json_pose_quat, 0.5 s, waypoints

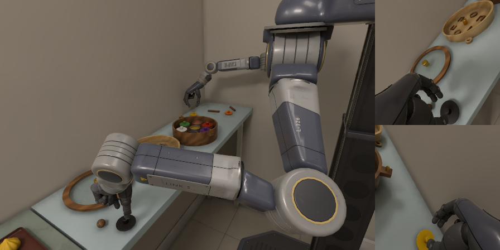R 635 -289 74, 1 1 -100, 86 52 1, 30, tips 15 25 125, 24 69 125, 7 69 125, -10 40 66, -21 39 60. L 397 481 56, 0 0 -100, -93 37 0, 32, tips 15 -23 125, 23 -70 126, 7 -70 125, -10 -40 66, -21 -39 59. Base. Camera 30 731 448, 50 -78 -39, -85 -52 -5
{"right": {"position": [0.635, -0.289, 0.074], "rotation": [0.001, 0.492, 0.871, 0.005], "gripper": 0.030, "thumb": [0.015, 0.025, 0.125], "index": [0.024, 0.069, 0.125], "middle": [0.007, 0.069, 0.125], "ring": [-0.010, 0.040, 0.066], "little": [-0.021, 0.039, 0.060]}, "left": {"position": [0.397, 0.481, 0.056], "rotation": [0.001, 0.560, -0.829, 0.000], "gripper": 0.032, "thumb": [0.015, -0.023, 0.125], "index": [0.023, -0.070, 0.126], "middle": [0.007, -0.070, 0.125], "ring": [-0.010, -0.040, 0.066], "little": [-0.021, -0.039, 0.059]}, "base": [0.000, 0.000, 0.000]}

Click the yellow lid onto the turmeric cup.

{"right": {"position": [0.639, -0.301, 0.054], "rotation": [0.004, 0.491, 0.871, 0.004], "gripper": 0.027, "thumb": [0.015, 0.027, 0.125], "index": [0.024, 0.067, 0.125], "middle": [0.006, 0.067, 0.125], "little": [-0.021, 0.039, 0.059]}, "left": {"position": [0.397, 0.482, 0.055], "rotation": [0.001, 0.558, -0.830, 0.001], "index": [0.024, -0.070, 0.125], "little": [-0.021, -0.039, 0.060]}, "base": [0.001, 0.000, 0.001]}
